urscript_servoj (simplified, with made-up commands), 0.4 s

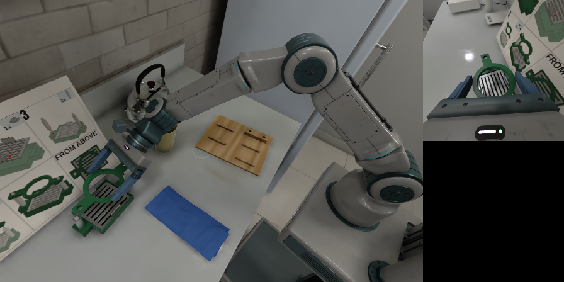R joints -25 51 10 82 71 40 64, 575 496 110, 0 82 -58, 100 0 1, 96. Torso joints 588. Camera 228 601 646, 37 -58 -73, -73 -67 16
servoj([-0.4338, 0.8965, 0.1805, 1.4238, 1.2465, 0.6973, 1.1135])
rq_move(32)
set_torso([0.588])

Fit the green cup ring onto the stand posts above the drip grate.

servoj([-0.4546, 0.9381, 0.1878, 1.3829, 1.2514, 0.6739, 1.1161])
rq_move(55)
